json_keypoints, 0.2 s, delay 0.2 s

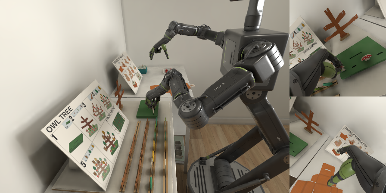R 476 -296 274, 0 0 -100, 100 8 0, 96, tips 15 -12 123, 24 105 124, 6 106 125, -10 40 66, -21 39 60. L 482 60 77, 8 -2 -100, -99 -12 -7, 0, tips 16 -39 124, 26 -50 126, 7 -53 125, -10 -43 56, -22 -42 51. Base. Camera 339 877 554, 20 -87 -44, -98 -19 -7
{"right": {"points": [476.1, -296.2, 394.3, 418.5, -300.8, 274.1, 534.2, -291.8, 274.4], "thumb": [15.0, -12.3, 123.0], "index": [23.9, 105.4, 124.4], "middle": [6.1, 106.3, 125.3], "ring": [-9.6, 39.9, 66.5], "little": [-21.0, 38.5, 59.9]}, "left": {"points": [472.9, 62.5, 196.7, 472.1, 58.6, 76.3, 491.9, 61.1, 77.8], "thumb": [15.6, -38.7, 123.8], "index": [25.7, -49.7, 125.5], "middle": [6.8, -52.8, 125.1], "ring": [-10.4, -42.5, 55.7], "little": [-21.9, -41.6, 50.8]}, "base": [0.0, 0.0, 0.000]}

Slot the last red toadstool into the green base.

{"right": {"points": [476.1, -296.1, 394.3, 418.5, -300.8, 274.2, 534.2, -291.8, 274.4], "thumb": [14.9, -12.0, 123.1], "index": [23.5, 105.5, 124.3], "middle": [5.4, 106.3, 125.3], "ring": [-9.7, 39.9, 66.7], "little": [-21.1, 38.6, 60.2]}, "left": {"points": [469.6, 60.2, 195.3, 470.4, 59.0, 74.9, 490.0, 62.5, 76.7], "thumb": [20.2, -57.8, 115.8], "index": [19.7, -37.7, 119.5], "middle": [5.7, -44.0, 120.3], "ring": [-10.6, -42.8, 55.4], "little": [-21.1, -40.8, 51.3]}, "base": [-0.1, 0.0, 0.000]}
